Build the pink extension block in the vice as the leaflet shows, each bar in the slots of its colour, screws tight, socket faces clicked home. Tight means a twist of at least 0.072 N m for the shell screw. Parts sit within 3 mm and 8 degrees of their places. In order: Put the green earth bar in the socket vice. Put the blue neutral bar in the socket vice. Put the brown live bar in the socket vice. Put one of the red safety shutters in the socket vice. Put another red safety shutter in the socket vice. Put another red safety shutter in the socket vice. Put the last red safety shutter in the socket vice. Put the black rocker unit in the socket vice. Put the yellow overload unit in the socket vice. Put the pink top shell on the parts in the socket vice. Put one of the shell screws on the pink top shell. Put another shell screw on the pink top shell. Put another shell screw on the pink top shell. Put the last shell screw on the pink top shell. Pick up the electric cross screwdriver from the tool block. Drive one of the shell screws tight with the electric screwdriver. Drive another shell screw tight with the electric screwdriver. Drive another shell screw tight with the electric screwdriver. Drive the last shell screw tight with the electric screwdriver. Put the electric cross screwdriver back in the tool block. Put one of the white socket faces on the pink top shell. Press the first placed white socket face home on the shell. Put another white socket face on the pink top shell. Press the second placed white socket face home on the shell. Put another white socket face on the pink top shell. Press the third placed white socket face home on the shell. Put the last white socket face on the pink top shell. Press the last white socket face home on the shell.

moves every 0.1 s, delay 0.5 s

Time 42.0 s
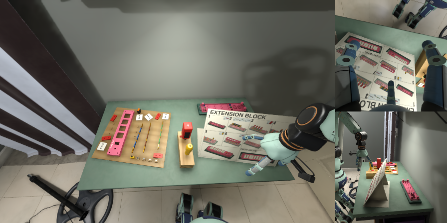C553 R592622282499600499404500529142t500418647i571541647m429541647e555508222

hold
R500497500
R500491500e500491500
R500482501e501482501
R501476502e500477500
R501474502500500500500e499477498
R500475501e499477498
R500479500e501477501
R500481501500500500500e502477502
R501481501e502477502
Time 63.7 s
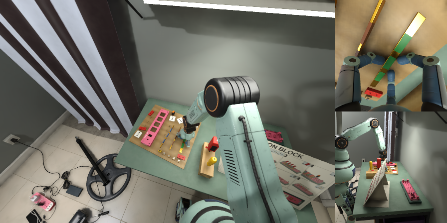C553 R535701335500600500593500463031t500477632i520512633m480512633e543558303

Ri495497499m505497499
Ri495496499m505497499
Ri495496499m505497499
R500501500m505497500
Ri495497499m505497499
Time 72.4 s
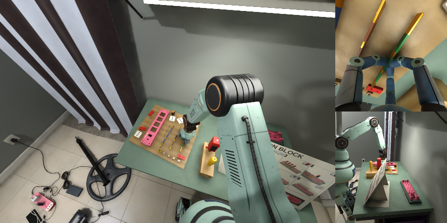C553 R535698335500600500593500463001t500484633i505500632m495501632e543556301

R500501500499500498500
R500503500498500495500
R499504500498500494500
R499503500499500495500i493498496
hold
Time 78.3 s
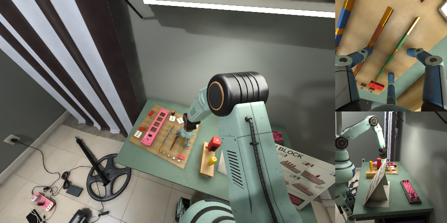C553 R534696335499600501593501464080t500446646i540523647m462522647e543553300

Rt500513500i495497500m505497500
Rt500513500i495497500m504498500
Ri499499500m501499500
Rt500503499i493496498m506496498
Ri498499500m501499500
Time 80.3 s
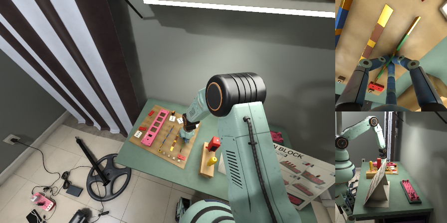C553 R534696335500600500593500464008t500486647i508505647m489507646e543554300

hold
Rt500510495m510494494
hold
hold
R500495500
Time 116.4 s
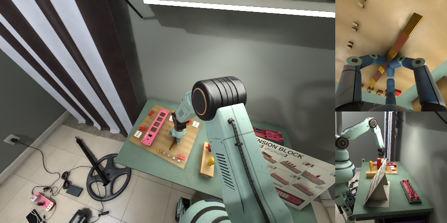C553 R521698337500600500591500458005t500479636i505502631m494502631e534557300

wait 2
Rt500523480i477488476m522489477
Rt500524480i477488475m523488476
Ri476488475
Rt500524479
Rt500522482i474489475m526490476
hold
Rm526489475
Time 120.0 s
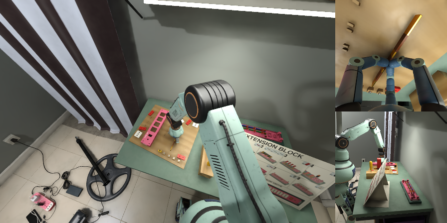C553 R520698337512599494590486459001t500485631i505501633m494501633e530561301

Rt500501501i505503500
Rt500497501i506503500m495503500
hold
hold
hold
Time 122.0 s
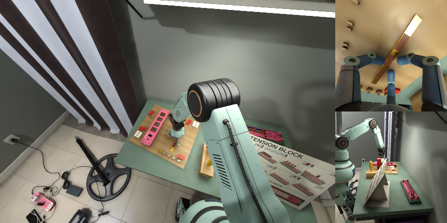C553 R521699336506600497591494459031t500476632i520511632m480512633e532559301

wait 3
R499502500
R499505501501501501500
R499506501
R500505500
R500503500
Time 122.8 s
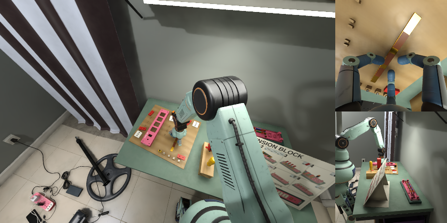C553 R522698336501600499591499459032t500476632i521512632m479512633e535557300

hold
hold
hold
hold
R500501500
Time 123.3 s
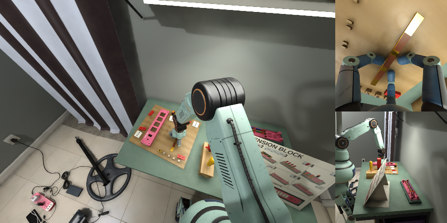C553 R521701336500600500591500458032t500476632i521512632m479512633e534559301

hold
R500501500
R500501500
hold
R500501500t500506500i496498500m504497500
hold
Ri496498500m504497500
Rt500500501i496498500m504498500
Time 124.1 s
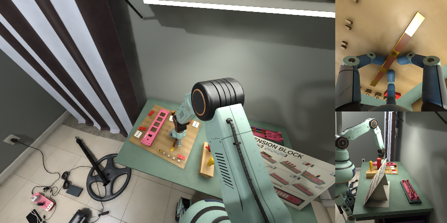C553 R521701336500600500591500458032t500476632i521512632m479512633e534559301

Rt500497500i496498500m505498500
Ri496498500m505498500
Rt500498500i496497500m505497500
Ri496497500m504497500
Ri496497500m504497500
Ri495498500m504497500
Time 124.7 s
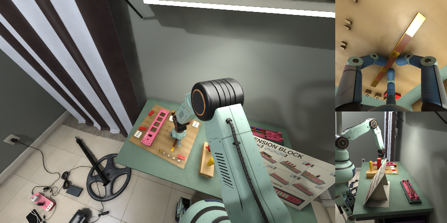C553 R521701336500600500591500458022t500481632i517510632m483509633e534560302

R500501500i495497500m505497500
Ri495497500
Ri495497500m505497500
Rt500504499i498498498m502498498
Rt500506498i496497496m504497496
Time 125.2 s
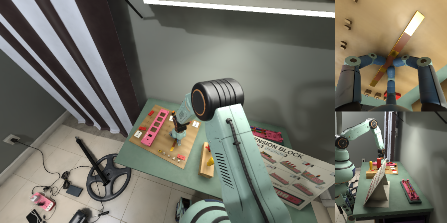C553 R521701336500600500591500458015t500478633i511506633m489506633e534559302

Ri496497495m504497495
R500501500
hold
hold
R500498500
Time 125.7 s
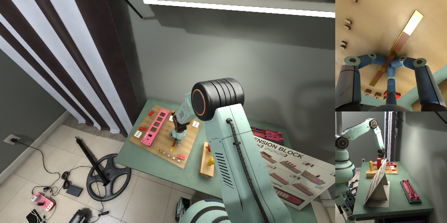C553 R521701336500600500591500458010t500477633i507504634m493504634e534559302

R500495500
R500493500
R500493500
R500495500
hold
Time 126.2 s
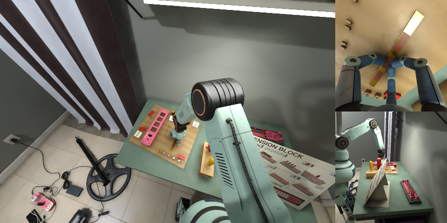C553 R521701336500600500591500458010t500478633i507505633m493505633e534559302

hold
hold
Rt500508496i493496495m507496495
Rt500511493i489493491m511494491
Ri488493490m512493490
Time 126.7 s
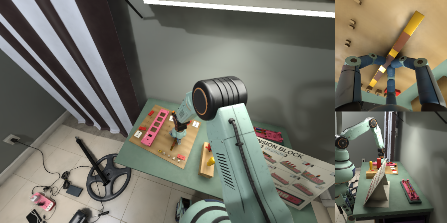C553 R521698336500600500591500458009t500478634i507504632m493504632e535557300

Rt500513492i487492489m514492489
hold
Ri488493491m513493491
hold
hold
hold
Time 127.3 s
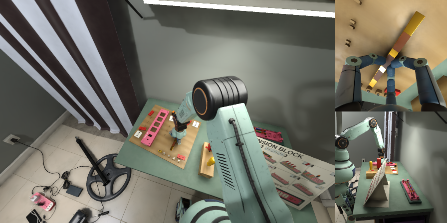C553 R521698336500600500591500458007t500479634i506504631m494503631e535557300

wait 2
Rt500518487i483491485m517491485
hold
Rt500519486i482491484m518491484
Ri482490483m518490483
Rt500519485m519490483
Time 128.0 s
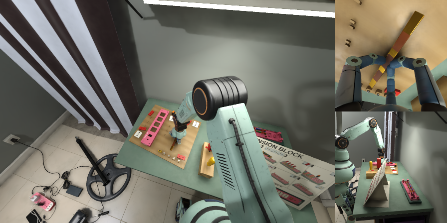C553 R521698336500600500591500458006t500479635i506502631m495502631e535557300

hold
hold
hold
hold
hold
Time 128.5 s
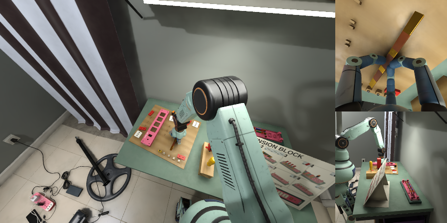C553 R521698336500600500591500458006t500479636i505502631m495502631e535557300

hold
Rt500523481i478489478m522489478
Rt500523480i477489477m523489477
Rt500524479i477489476m523489476
hold
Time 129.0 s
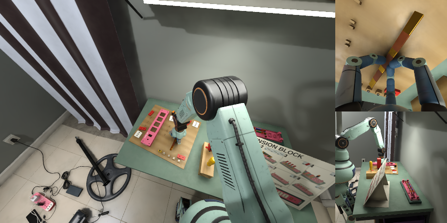C553 R521698336500600500591500458005t500479636i506501631m495501631e535557300

Rt500522483i475489476m525489476
hold
hold
Ri474488474m525488474
Rt500521482
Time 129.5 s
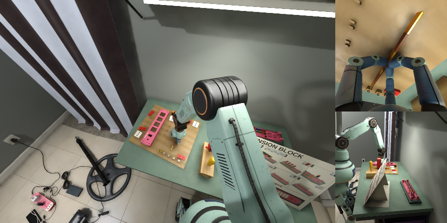C553 R521698336500600500591500458002t500484633i505500630m495500630e535557300

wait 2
Rt500518485i478490478m522490478
Rt500514488i481492484m518492484
Rt500511491i485495489m515494489
Rt500509493i488496492m512496492
Rt500508494i489497493m511497493
Rt500506496i491497494m509497494
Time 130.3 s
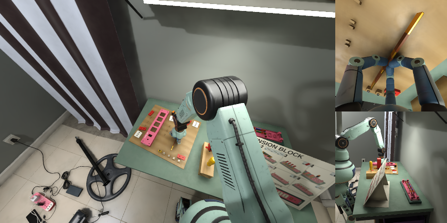C553 R521698336500600500591500458001t500484634i505500632m495500632e535557300

Ri491498494
Rt500505497i492498495m508498495
hold
Rt500504497i492498495m507498496
R500500500499500499500i493498496
R499501500499500497500
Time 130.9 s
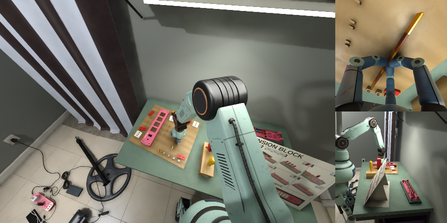C553 R521698336500600500591500458001t500484633i505500633m495501632e535557300

R499502500498500495500
R499502500498500494500
R499502501499500495500
hold
R500500500500500499500m506498496
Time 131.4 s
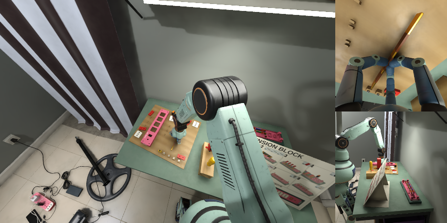C553 R521698336500600500591499458002t500484633i506501633m495501633e535557300

Rt500504498i496500497m504500497
Rt500505499i500502498m500502499
Ri503504499m497504499
hold
Rt500504499
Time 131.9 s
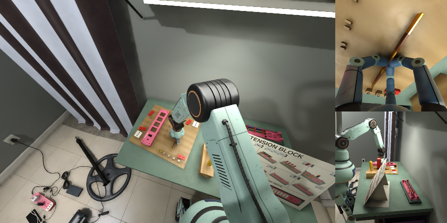C553 R521700336508600497591491459002t500485633i506501633m495501633e531560301

Rt500504499i501500500m498500500
hold
Ri501499500
Rt500503498m499499500
Rt500499498i504501499m495501500
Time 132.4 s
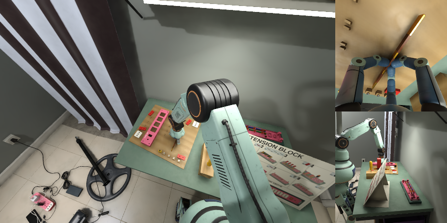C553 R521699336509600497591491458005t500487633i508505633m493505632e531560301

Ri505501499
Rt500498498m495501500
hold
Rt500493500i505503500m495503500
Rt500490501i507504501m494504500
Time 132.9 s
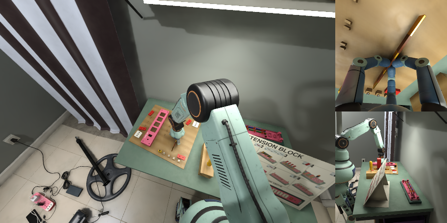C553 R521699336509600497591491458006t500489633i509506633m491506633e531560301

Ri506504501
hold
hold
hold
R500499500
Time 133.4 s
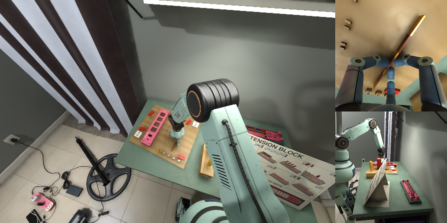C553 R521699336509600497591491458015t500486631i514507632m485508632e531560301

R500494500
R500489500
R500483499
R500479499500500502500
R501476500501499504500
R502476500502499506500
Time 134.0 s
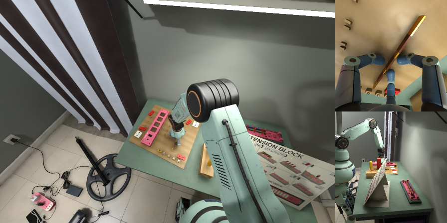C553 R521699336509600497591491458029t500477632i520511633m480511633e531559301

R501481500501500505500
R501489500500500503500
R500496500
R500499500500500501500
hold
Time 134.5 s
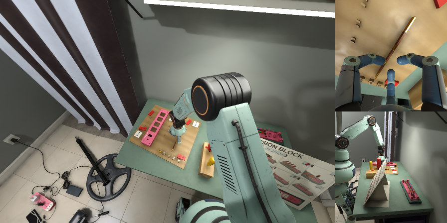C553 R521690336506600498591494459030t500477632i520511633m480511633e534551297

hold
hold
Rt500498502i502501502m498501502
Rt500485511i513507511m487508511
Rt500465516i531518516m469518516
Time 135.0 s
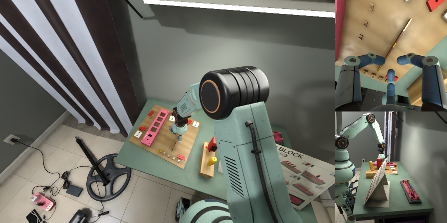C553 R521684336500600500591500459030t500477632i520511633m480511633e537546294

Rt500455513i544526512m456526512
Rt500455503i539523503m461523503
Rt500472498
hold
Rm496502499
hold
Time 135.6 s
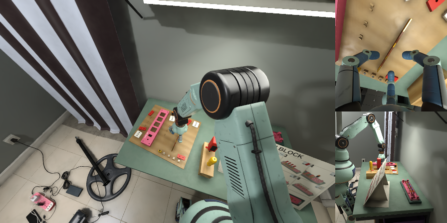C553 R521684336500600500591500459074t500454646i539522647m461522646e537547294

hold
Rt500513500i490494500m511493500
hold
Rt500512500i490494500m510494500
Rt500507500i491495500m510495500
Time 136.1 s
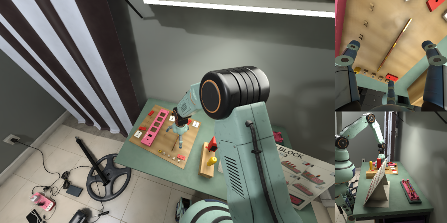C553 R521684336500600500591500459142t500418646i570541647m429541646e537547294

Rt500505500i491495500m505498500
Rt500505500i496498500m504498500
Rt500505500i497498500m504498500
Rt500497500i497498500m505497500
Rt500501500i491495500m509494500
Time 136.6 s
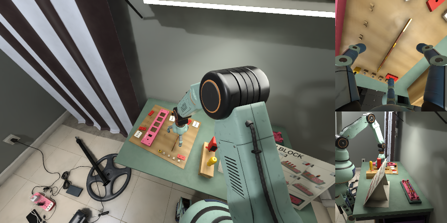C553 R521684336500600500591500459121t500432647i560534647m440534647e537547294

Rt500502500i499500500m501499500
Rt500505500i497498500m503498500
Ri504502500m497502500
Rt500510500i490494500m510494500
Rt500511500m510494500
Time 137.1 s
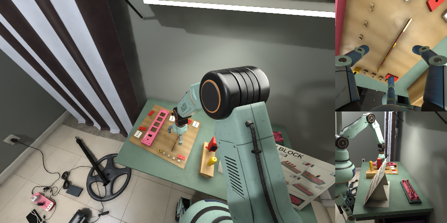C553 R521684336500600500591500459106t500436647i552530647m448530647e537547294

Rt500511500
Rt500508500i490495500m509495500
Ri496497500m504498500
Rt500505500i495497500m505498500
Rt500505500m503498500
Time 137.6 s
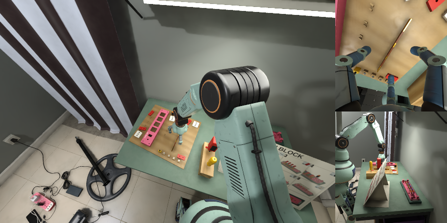C553 R521684336500600500591500459092t500444647i546527647m454526647e537547294

Rt500505500
Rt500502499i497498499m503498499
Rt500506499i492496498m507496498
Rt500511500i490495500m509495500
Rt500512500i490494500m510495500
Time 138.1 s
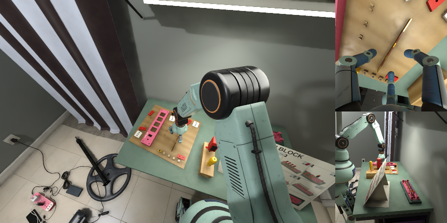C553 R521684336500600500591500459069t500456647i536520647m464521647e537547294

Rt500511500i491495501m509495501
Rt500504500i499499500m501499500
Rt500504499i495497498m505497498
Rt500504500i496498500m504498500
Ri496498500m503498500
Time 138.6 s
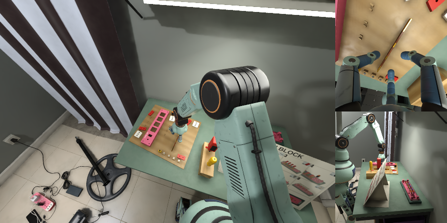C553 R521684336500600500591500459049t500466647i527516646m472516646e537547294

Rt500504501m502499501
Rt500502499i498498499m502499499
Rt500505498i493496497m507496497
Rt500502499i498499499m502499499
Rt500504499i495497498m504497498
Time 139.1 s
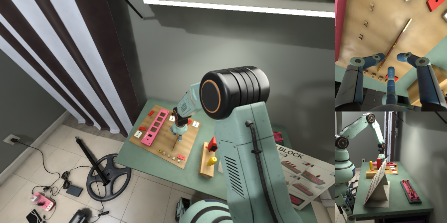C553 R521684336500600500591500459031t500475646i520512646m480512646e537547294

Rt500503499m503498499
hold
Rt500497502i505503503m496502503
R500503500t500496502m495503503
R501509500
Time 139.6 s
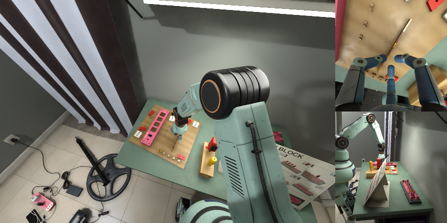C553 R521684336500600500591500459021t500480645i515509645m484509644e537547294

R501515500
R500520500500501500500
R500520501
R500517500
R500512500
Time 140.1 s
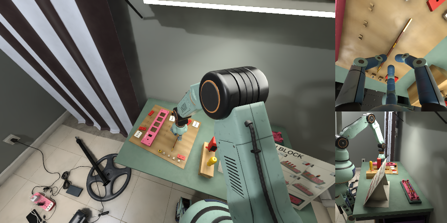C553 R521685336500600500591500459024t500480646i517510646m483510646e536547294

R500508500
R500506500
hold
hold
hold
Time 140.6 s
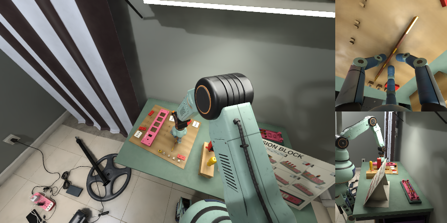C553 R522695336500600499591500458026t500479646i518511647m482510646e535554299

R500502500
R500503500t500505500i495497499m504498500
hold
R500501500i495497500m504498500
Rt500505500i496498500m504498500
Rt500501499i499499499m502499499
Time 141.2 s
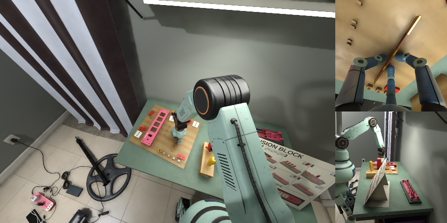C553 R522697336500600500591500458026t500479646i518511647m482510646e535556300

Rt500505498i494497497m507496497
Rt500508496i489494494m512493494
Rt500510496i487493493m513493493
Rt500498501i502501501m498501501
Rt500502499i500499500m500499500
